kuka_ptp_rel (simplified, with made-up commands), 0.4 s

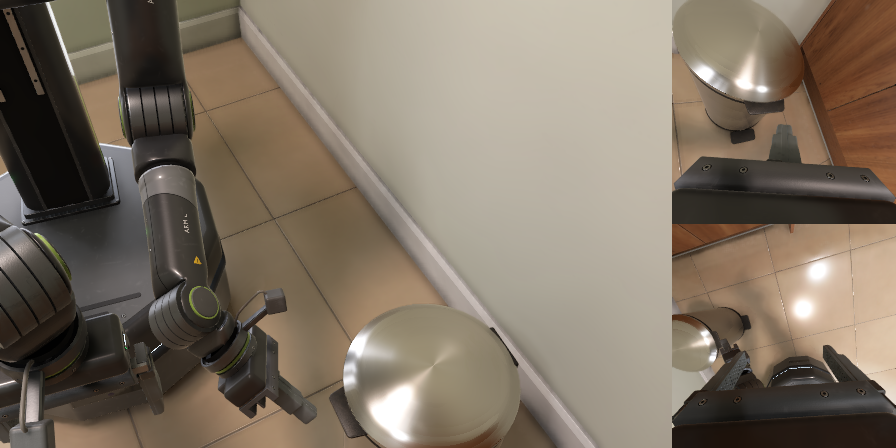R joints 58 -22 49 -7 -105 29, 596 75 637, 0 0 -100, 0 -100 0, 110. L joints 11 -5 67 -49 -57 108, 541 291 402, 45 55 -70, 89 -21 40, 0. Torso joints 467. Camera 932 204 1232, -62 21 -75, 32 95 0

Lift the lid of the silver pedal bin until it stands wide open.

R: PTP_REL {A1 0.03, A2 0.01, A3 -0.06, A4 0.03, A5 0.02, A6 0.01}
L: PTP_REL {A1 1.02, A2 0.66, A3 -5.44, A4 -2.69, A5 2.78, A6 4.57}
L: GRIP(0.2)
